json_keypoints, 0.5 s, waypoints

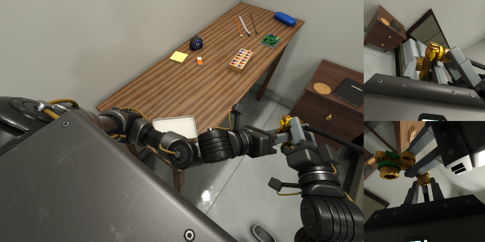R 496 -16 257, 85 53 -4, -43 73 53, 30. L 500 0 202, 80 -59 -13, -38 -66 64, 36. Camera 108 46 645, 46 36 -81, 62 -78 0
{"right": {"points": [394.3, -78.5, 261.7, 507.1, -33.8, 244.1, 485.6, 2.8, 270.8]}, "left": {"points": [403.8, 70.6, 217.6, 489.1, -18.2, 220.2, 510.4, 18.7, 184.4]}}

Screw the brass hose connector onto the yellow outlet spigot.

{"right": {"points": [411.9, -100.7, 251.2, 519.0, -38.2, 249.5, 476.2, 3.8, 269.4]}, "left": {"points": [404.0, 69.9, 218.9, 496.1, -7.0, 208.8, 503.8, 6.4, 196.1]}}
